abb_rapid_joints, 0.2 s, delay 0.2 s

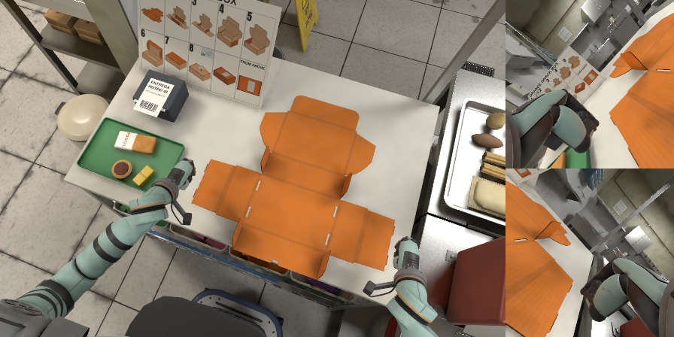R joints 2 59 -23 112 21 -47 67, 453 -349 65, 33 0 -94, 94 0 33, 0, tips 18 37 68, 15 40 105, 5 37 62. L joints 3 23 -20 117 12 -69 53, 454 205 66, 34 0 -94, -94 0 -34, 0, tips 18 -37 67, 15 -39 104, 5 -37 62. Torso joints 355. Base. Camera 182 -88 978, 35 15 -93, 36 -93 -2
T_ROB_R: MoveAbsJ [2.2,58.6,-23.5,112.4,20.9,-46.8,67.0], vmax, fine, tool0;
T_ROB_R: g_MoveTo 0.0;
T_ROB_R: Set_thumb [17.8,37.1,67.6];
T_ROB_R: Set_index [14.9,39.7,104.5];
T_ROB_R: Set_middle [5.0,36.6,62.4];
T_ROB_L: MoveAbsJ [2.9,23.0,-20.3,117.1,12.5,-68.8,52.7], vmax, fine, tool0;
T_ROB_L: g_MoveTo 0.0;
T_ROB_L: Set_thumb [18.1,-37.1,67.3];
T_ROB_L: Set_index [14.6,-39.3,104.3];
T_ROB_L: Set_middle [5.0,-36.6,62.4];
Set_torso [355.5];
Set_base [0.0,0.0,0.0];

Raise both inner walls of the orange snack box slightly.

T_ROB_R: MoveAbsJ [3.0,54.6,-25.9,102.6,15.0,-36.8,63.1], vmax, fine, tool0;
T_ROB_R: Set_thumb [17.9,37.3,67.9];
T_ROB_R: Set_index [15.0,39.8,104.4];
T_ROB_R: Set_middle [4.9,35.9,62.8];
T_ROB_L: MoveAbsJ [1.1,22.0,-22.0,109.7,5.0,-59.3,53.3], vmax, fine, tool0;
T_ROB_L: Set_thumb [18.0,-37.3,67.3];
T_ROB_L: Set_index [14.9,-39.2,103.9];
T_ROB_L: Set_middle [4.9,-35.9,62.8];
Set_base [-0.1,0.1,0.0];
